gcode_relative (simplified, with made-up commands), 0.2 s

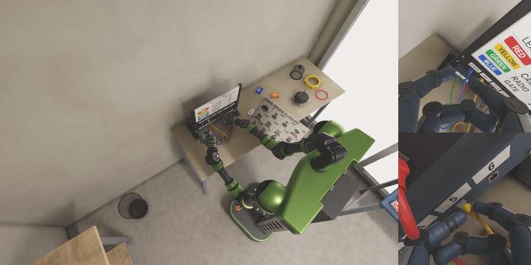R 734 -233 921, 66 -23 -71, -62 -71 -35, 0, tips 0 -6 142, 12 20 145, -12 -22 98. L 660 94 1151, 81 -21 -55, 14 -83 53, 0, tips 0 13 146, 12 -21 146, -12 22 97. Base. Camera 146 537 2552, 35 -27 -89, -68 -73 -5

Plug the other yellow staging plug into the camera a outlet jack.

T1 G91 G1 X0.0 Y1.7 Z-0.2 A-0.7 B-0.2 C-0.6 S0.0
T1 M100 (index) 0.0 -6.7 -3.1
